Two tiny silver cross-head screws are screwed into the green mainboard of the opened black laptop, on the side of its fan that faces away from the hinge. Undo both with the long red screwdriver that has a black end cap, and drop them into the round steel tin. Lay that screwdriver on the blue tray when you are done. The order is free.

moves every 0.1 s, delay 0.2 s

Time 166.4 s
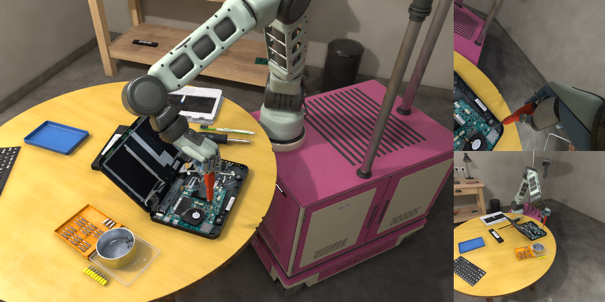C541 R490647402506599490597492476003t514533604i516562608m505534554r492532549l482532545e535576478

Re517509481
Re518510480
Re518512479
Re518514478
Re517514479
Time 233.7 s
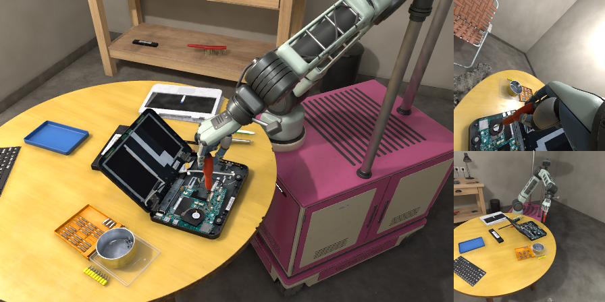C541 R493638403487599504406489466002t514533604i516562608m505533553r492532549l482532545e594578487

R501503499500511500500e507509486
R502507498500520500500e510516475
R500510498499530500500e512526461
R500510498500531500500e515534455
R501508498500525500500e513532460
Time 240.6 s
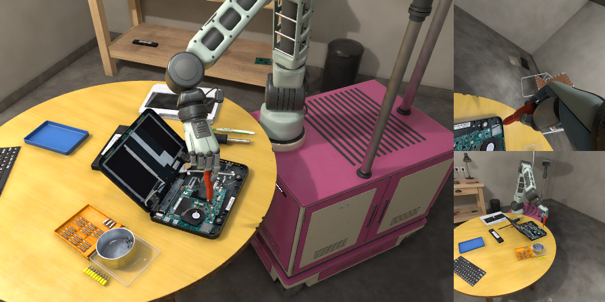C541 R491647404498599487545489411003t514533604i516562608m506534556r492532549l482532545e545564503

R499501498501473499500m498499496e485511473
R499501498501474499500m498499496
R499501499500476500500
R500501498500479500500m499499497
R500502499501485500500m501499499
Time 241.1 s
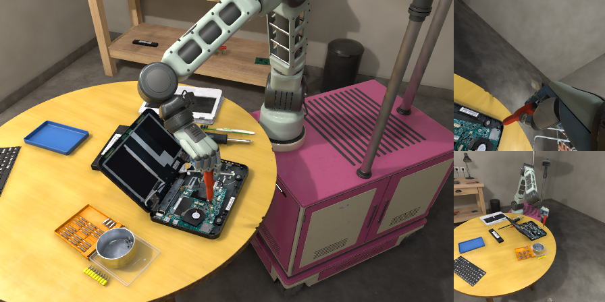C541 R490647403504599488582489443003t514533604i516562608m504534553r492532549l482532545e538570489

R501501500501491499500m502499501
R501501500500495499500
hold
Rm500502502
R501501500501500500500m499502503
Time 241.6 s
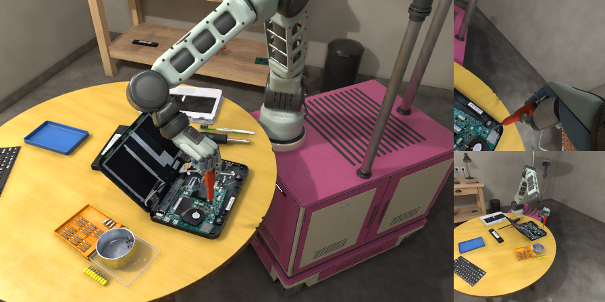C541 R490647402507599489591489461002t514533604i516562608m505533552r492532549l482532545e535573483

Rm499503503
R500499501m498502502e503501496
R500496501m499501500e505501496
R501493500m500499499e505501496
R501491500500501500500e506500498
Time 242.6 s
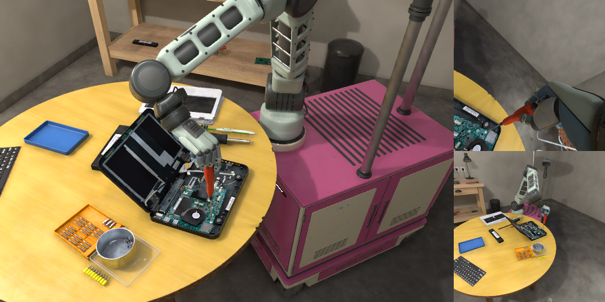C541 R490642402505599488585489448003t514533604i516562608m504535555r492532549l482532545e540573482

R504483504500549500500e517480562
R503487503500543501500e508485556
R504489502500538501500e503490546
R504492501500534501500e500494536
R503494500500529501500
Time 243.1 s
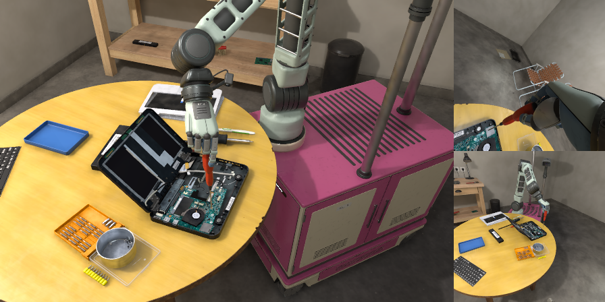C541 R491635404495599489517490402003t514533604i516562608m504535555r492532549l482532545e550563509

R503495499499526501500
R504497499499525500500
R503497500500524500500
R502499499500525500500e508500497
R502500498500528500500e519501488
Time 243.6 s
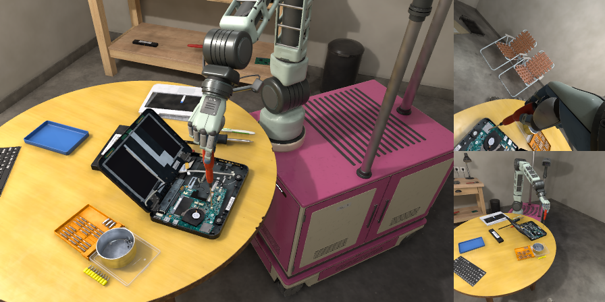C541 R492633404490599493466490406003t514533604i516562608m504535555r492532549l482532545e549561522

R503501498500531500500e533503478
R503501498500532501500e549507466
R502504498500536501500e564516451
R502507496500541500500e569527438
R501511496500546500500e563537428
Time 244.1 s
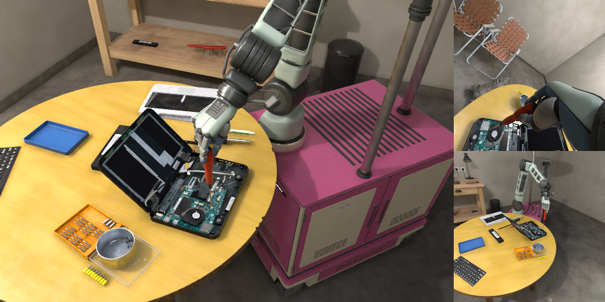C541 R493634403488599499423490437003t514533604i516562608m504535555r492532549l482532545e562562514

R501514497501548500500
R501515497501544500500
R501515496500540500500
R500511498500531500500e505532456
R500507499501523500500e498522469
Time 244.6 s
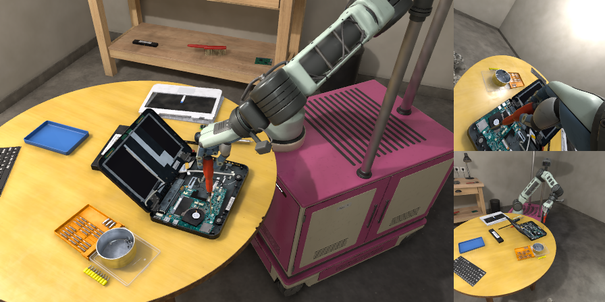C541 R493640402491599509402490515003t514533604i516562608m504535555r492532549l482532545e592582478

R500504500501514500500
R500502500500507500500
hold
hold
hold
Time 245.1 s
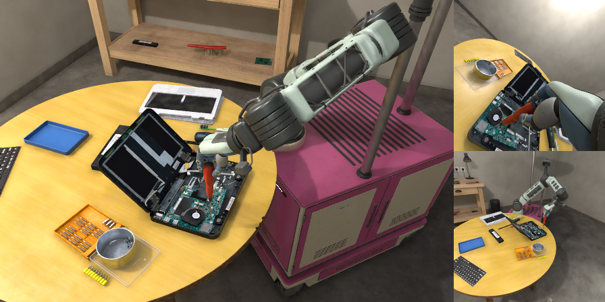C541 R493644401494599511411489544003t514533604i516562608m504535555r492532549l482532545e593593462

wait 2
R501500502
R501501502
R500502502
R500502502
R501502502
R501501501
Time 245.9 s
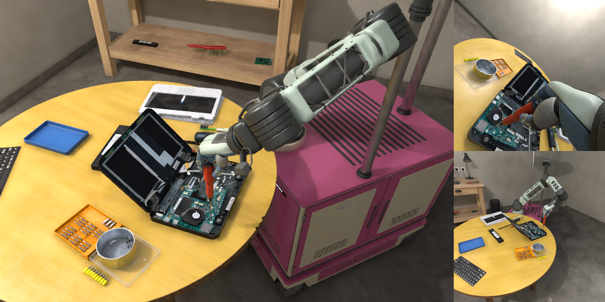C541 R493645401494599511411489544003t514533604i516562608m504535555r492532549l482532545e593593462

R500500501
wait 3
R501499501
hold
R500500501
hold
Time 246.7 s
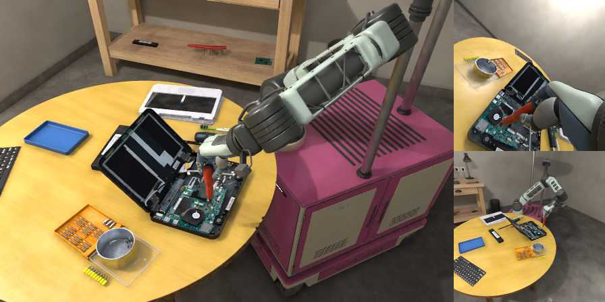C541 R493646401494599511411489544003t514533604i516562608m504535555r492532549l482532545e594594462

hold
R501499501
R501500501
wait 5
R500500501
R500500501500499500500
R501500501500496500500
R501500501500491500500m501498498
R501500502500485500500m502498497
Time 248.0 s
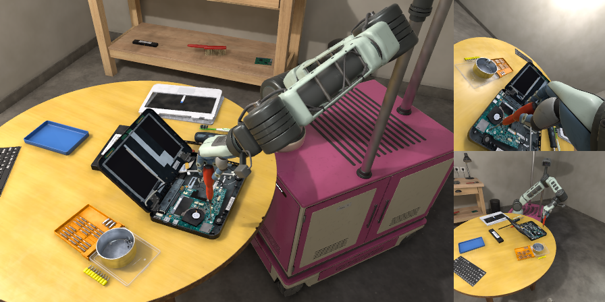C541 R493646401494599511411489544003t514533604i516562608m504535555r492532549l482532545e594594462

R500500503500480500500m502498497
R501500503499476500500
R501500504499473500500m500499500
R500500504500473500500m499501502
R500500503500473500500
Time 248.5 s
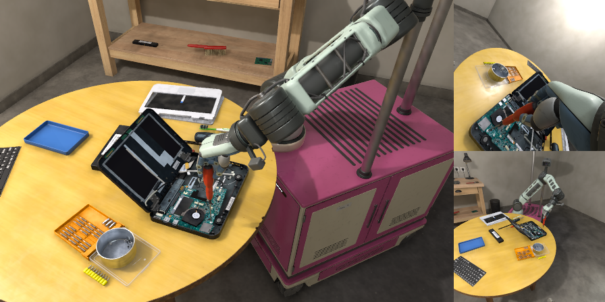C541 R493646402491599509402489515002t514533604i516562608m506533552r492532549l482532545e594586472

R500500503500473500500
R500500503500472500500
R500500503500473500500m499501500
R500500503500473500500
R499500504499474500500
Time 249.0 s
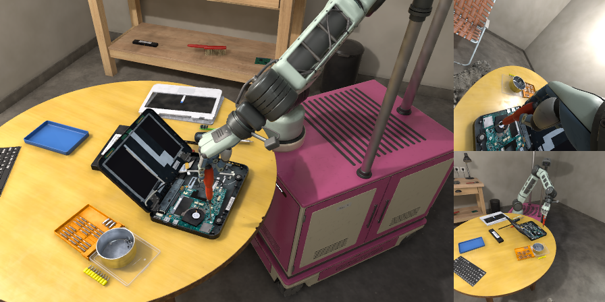C541 R493647403487599504407489465002t514533604i516562608m505534554r492532549l482532545e585573491

R499500504499473499500m499500501
R499501503500473499500
R499500502500473500500m500499502
R499500503500473500500
R499500503500473499500
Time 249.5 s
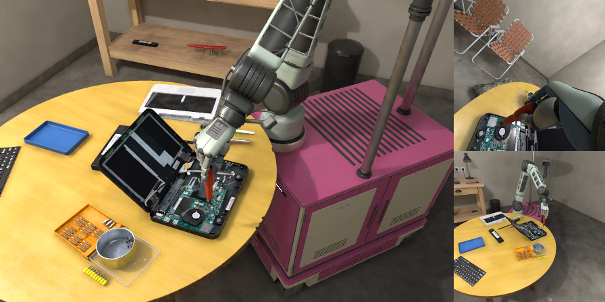C541 R493647404488599497431490428003t514533604i516562608m504534554r492532549l482532545e562563510

R499500502500474499500m501501499
R498500502500473500500m502501497
R498501501500473500500
R499500500500473500500m502501497
R499500500500473500500m500500499
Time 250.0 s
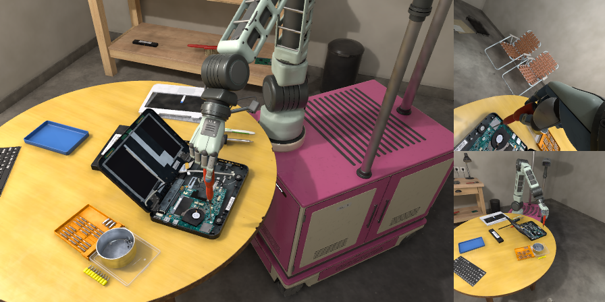C541 R492647404490599492479490403003t514533604i516562608m505534554r492532549l482532545e549561516

R498501499500472499500m499499501
R498501499500472499500
R498501499500473499500
R498501500500473500500m499500502
R498501499500473500500m499501503
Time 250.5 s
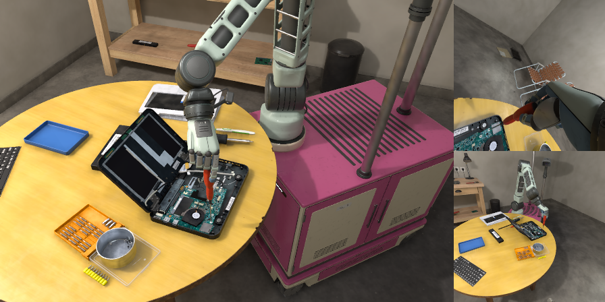C541 R491647404496599488529489405002t514533604i516562608m505534552r492532549l482532545e546563506

R499500499501473500500m498501503
R499501499501473500500m499501503
R499501499501473499500m499500501
R499501498501473499500m501500499
R499501498501473500500
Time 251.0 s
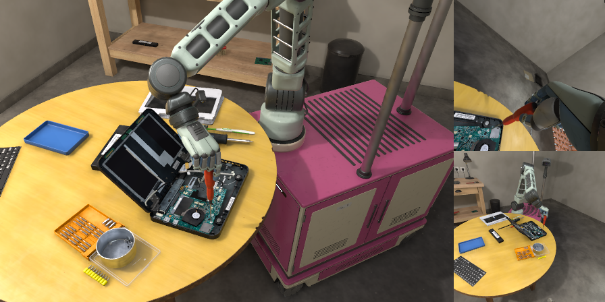C541 R490647403502599487571490431003t514533604i516562608m503534555r492532549l482532545e541568492

R499501499500474500500
R500501499500477500500m501499498
R500501499501482500500m501498497
R501501499501488500500
R501500500501494500500m500498497
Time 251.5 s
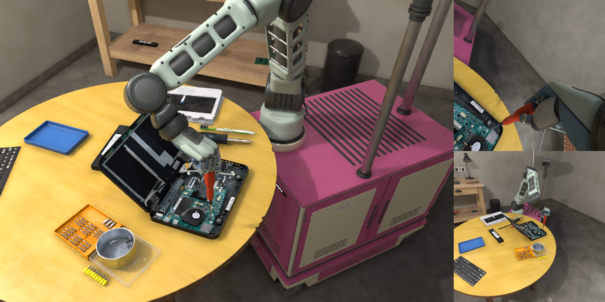C541 R490647402508599489595489471003t514533604i516562608m505534554r492532549l482532545e535575479

Rm499499499
Rm499501501
hold
hold
R500498501
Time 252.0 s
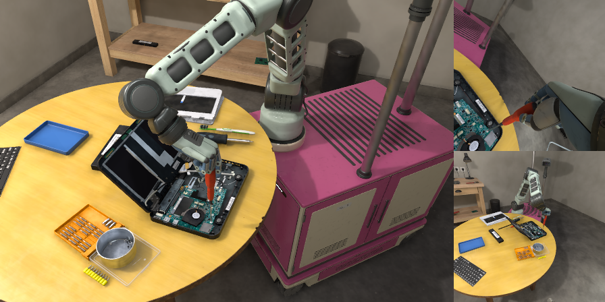C541 R490647402509599490598489483002t514533604i516562608m505532552r492532549l482532545e534577476

R500495501
R500492501m500500501e505501496
R501490501500501500500m501501502e507501496
R502491501500506500500e510499499
R501490502500515500500e516496503
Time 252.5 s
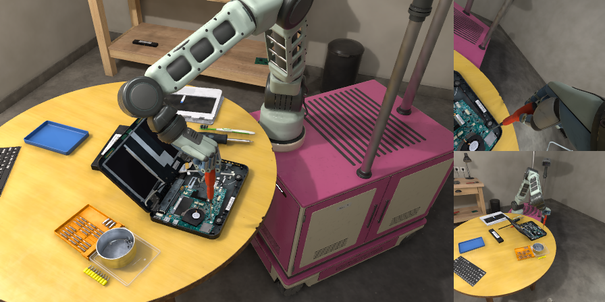C541 R490645402509599491598489482002t514533604i516562608m504534553r492532549l482532545e535577475

R502487503500529500500e527489513
R502483504500542500500m499499499
R502481505500548500500
R503483505500548500500
R504486504500546500500e518479559
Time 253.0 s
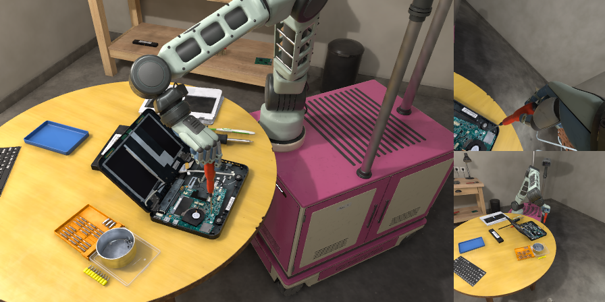C541 R490639402505599488582489444003t514533604i516562608m505534555r492532549l482532545e546572481

R504488503500545501500e508482561
R503492502500539501500e500487553
R503495501500533501500
R504496500500530501500
R504497499500527501500
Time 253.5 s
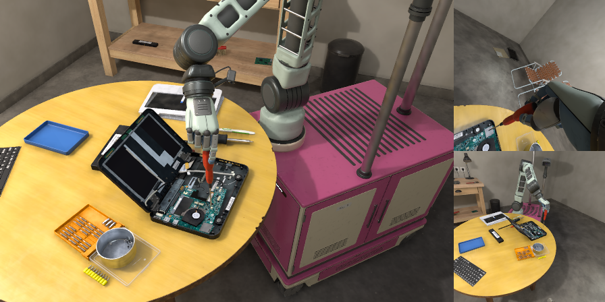C541 R491633404495599489514490402002t514533604i516562608m504534554r492532549l482532545e553562510

R503499499500527500500
R503501499500526500500e514500498
R503501498500526500500e533503485
R503503498500531500500e558510466
R504506498500541500500e574520450
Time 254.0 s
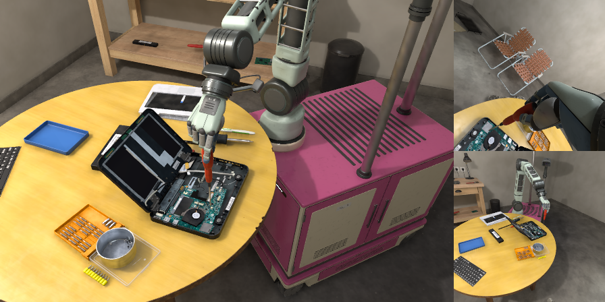C541 R492633404490599494463490408002t514533604i516562608m504534554r492532549l482532545e555561519

R504510497500546500500e570529442
R502513496500548501500e559536437
R501514497501545500500e545540437
R501514497500541500500e529538443
R501513498500535500500e520536449
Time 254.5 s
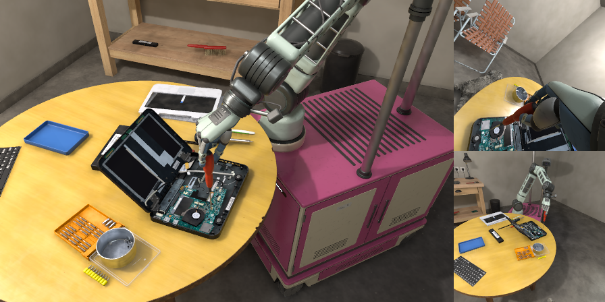C541 R493637403488599502410490457002t514533604i516562608m504534554r492532549l482532545e588572494

R500510499500526500500e515532459
R500506499500517500500e509523472
R500502500500510500500e503512485
hold
R500499501501501500500
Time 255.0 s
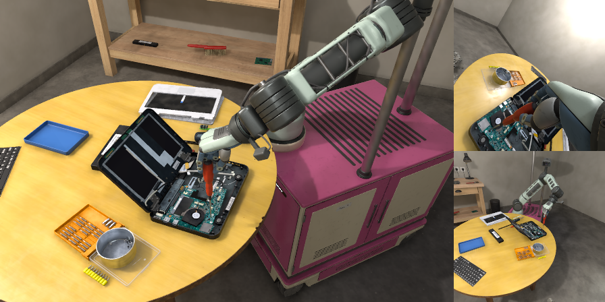C541 R493643402491599508401490512002t514533604i516562608m504534554r492532549l482532545e599590470

hold
R501499501
hold
hold
hold
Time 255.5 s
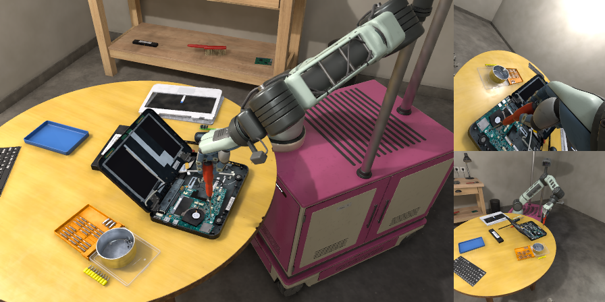C541 R493643402491599509402490516002t514533604i516562608m504534554r492532549l482532545e599591468

R500500500
R500501500
R500502500
R500503501
R500502501
R501501501
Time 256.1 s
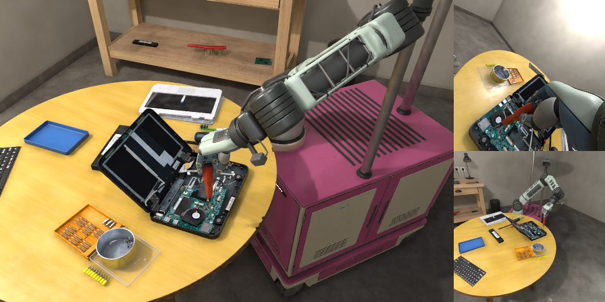C541 R493645401491599509402490516002t514533604i516562608m504534554r492532549l482532545e599592468

hold
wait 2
R501499500
hold
R501500500
hold
